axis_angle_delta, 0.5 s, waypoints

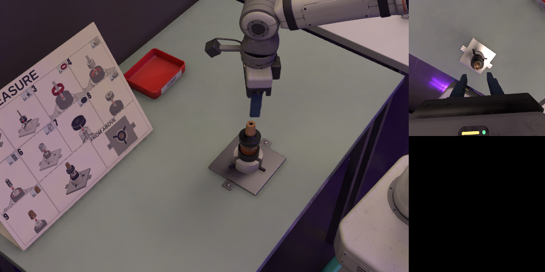R 408 213 212, 0 0 -100, 72 -70 0, 44. Base. Camera -106 903 1108, 45 -47 -76, -73 -69 0

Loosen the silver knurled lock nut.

position: 0.2 -0.1 -9.2; rotation: -0.01 0.00 -1.00 0.5
base: 0.0 0.0 0.0
